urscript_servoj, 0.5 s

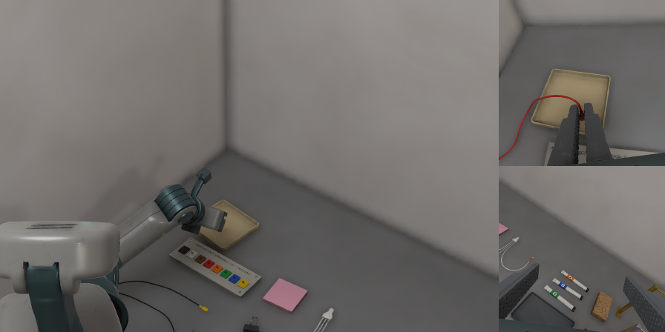R joints 58 22 -36 123 -123 84 2, 622 15 1168, 50 68 -53, 86 -45 24, 128. L joints -20 36 43 117 -158 81 33, 388 748 873, 43 53 -73, 78 -62 1, 9. Torso joints 736. Camera 129 -726 2207, 18 77 -61, 98 -22 1
servoj([1.0107, 0.3926, -0.6271, 2.1522, -2.1456, 1.4626, 0.0408]) # right
rq_move(0) # right
servoj([-0.3475, 0.6318, 0.7452, 2.0398, -2.7636, 1.4107, 0.5813]) # left
rq_move(237) # left
set_torso([0.736])

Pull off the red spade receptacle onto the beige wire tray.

servoj([1.0097, 0.3943, -0.6257, 2.1555, -2.1446, 1.4627, 0.0417]) # right
servoj([-0.2384, 0.7624, 0.5866, 1.7597, -2.8120, 1.3767, 0.7775]) # left
rq_move(255) # left
